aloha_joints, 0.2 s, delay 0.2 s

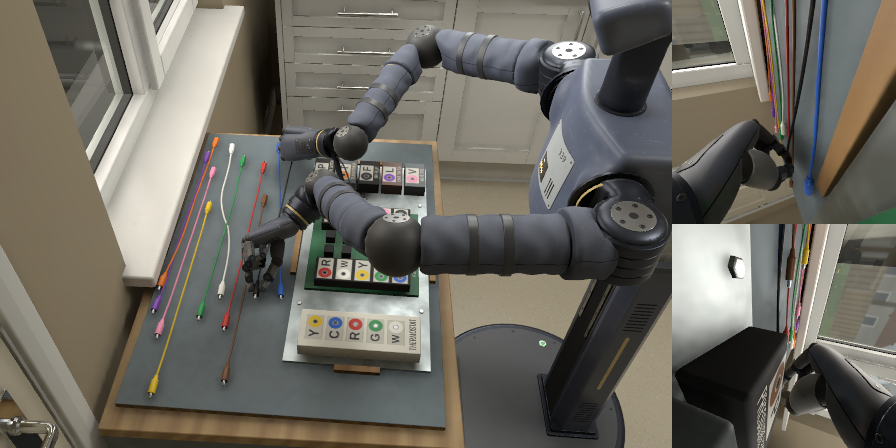R joints 78 38 -99 98 15 -89 38, 630 -276 36, 21 -80 -56, 97 25 1, 0, tips 15 37 124, 15 59 127, 6 44 65, -10 42 57, -22 42 52. L joints 88 6 -114 73 38 -97 53, 644 139 37, 3 83 -56, -100 4 0, 0, tips 15 -39 124, 16 -61 127, 6 -45 63, -10 -43 56, -22 -41 51. Torso joints 630. Base. Camera 445 889 977, 5 -70 -71, -100 -8 1
[1.536, 0.105, -1.989, 1.270, 0.671, -1.695, 0.922, 0.00, 0.015, -0.039, 0.124, 0.016, -0.061, 0.127, 0.006, -0.045, 0.063, -0.010, -0.043, 0.056, -0.022, -0.041, 0.051, 1.359, 0.660, -1.730, 1.719, 0.255, -1.550, 0.667, 0.00, 0.015, 0.037, 0.124, 0.015, 0.059, 0.127, 0.006, 0.044, 0.065, -0.010, 0.042, 0.057, -0.022, 0.042, 0.052, 0.630, 0.000, 0.000, 0.000]

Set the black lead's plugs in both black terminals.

[1.550, 0.113, -1.980, 1.284, 0.677, -1.705, 0.912, 0.00, 0.016, -0.053, 0.119, 0.018, -0.045, 0.122, 0.006, -0.045, 0.063, -0.010, -0.043, 0.056, -0.021, -0.041, 0.052, 1.370, 0.665, -1.720, 1.731, 0.266, -1.559, 0.653, 0.00, 0.017, 0.052, 0.119, 0.018, 0.043, 0.121, 0.006, 0.045, 0.063, -0.010, 0.043, 0.057, -0.022, 0.042, 0.051, 0.630, 0.000, 0.000, 0.000]
